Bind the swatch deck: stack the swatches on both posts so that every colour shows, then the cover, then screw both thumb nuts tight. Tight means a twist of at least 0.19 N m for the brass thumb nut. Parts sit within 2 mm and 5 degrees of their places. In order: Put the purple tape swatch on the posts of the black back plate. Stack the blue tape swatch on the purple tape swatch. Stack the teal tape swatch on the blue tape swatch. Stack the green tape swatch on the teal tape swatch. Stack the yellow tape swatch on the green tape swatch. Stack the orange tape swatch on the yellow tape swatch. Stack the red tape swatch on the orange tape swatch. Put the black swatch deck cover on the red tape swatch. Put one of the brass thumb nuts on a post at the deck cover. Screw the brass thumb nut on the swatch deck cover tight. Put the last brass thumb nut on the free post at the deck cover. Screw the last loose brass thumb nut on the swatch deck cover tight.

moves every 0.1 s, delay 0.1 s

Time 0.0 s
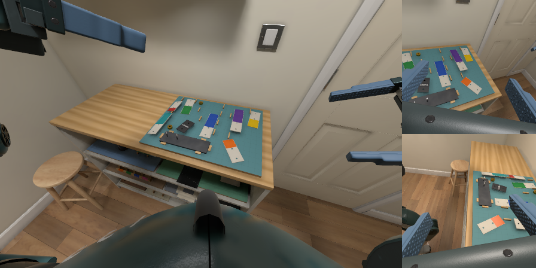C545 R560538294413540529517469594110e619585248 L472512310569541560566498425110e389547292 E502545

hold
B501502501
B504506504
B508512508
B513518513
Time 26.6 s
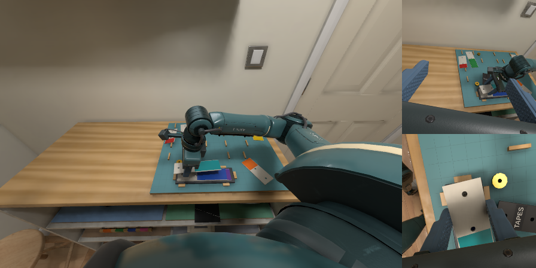C540 R487602323478597506493493600047e570566332 L432514281525541588596498474110e373549220 E469540

hold
R500500500500501500500
hold
hold
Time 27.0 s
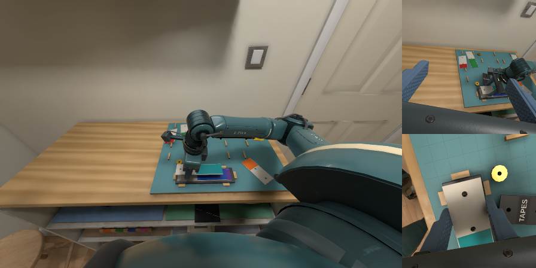C540 R488604323479597507500492600047e571566332 L432514281525541588597498474110e373549220 E469540

hold
R500502500
R500504500500500499500
R500506500499500499500
R500506500498500499500
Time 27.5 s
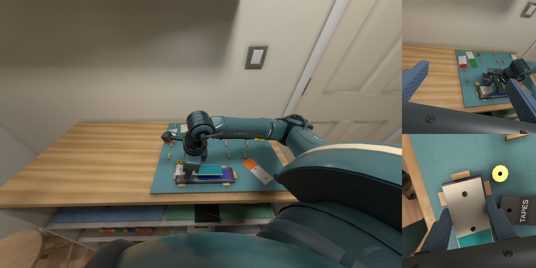C540 R487605323479598507500492600047e571567332 L432514281525541588597498474110e373549220 E469540

R500507500497500500500
R500510500497500500500
R500500501500500500500
R500500500500500500500
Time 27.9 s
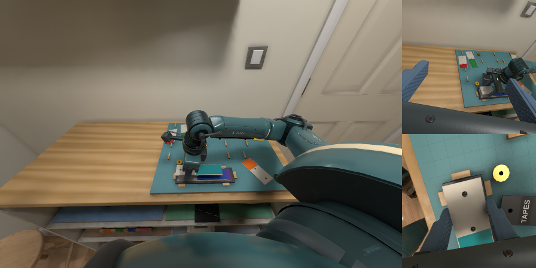C540 R487605323480598505499495600047e571567332 L432514281525541588597498474110e373549220 E469540

hold
hold
hold
hold
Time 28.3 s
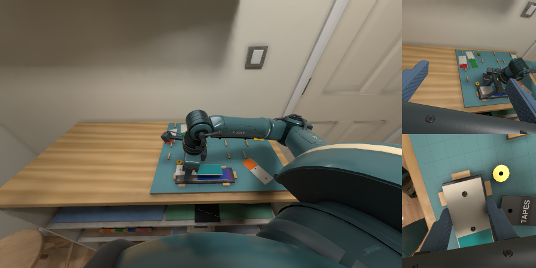C540 R487605322480598505499495600047e571567332 L432514281525541588597498474110e373549220 E469540

hold
R500500499
R500500499501500500500
R499502499
R499504500
R499506500
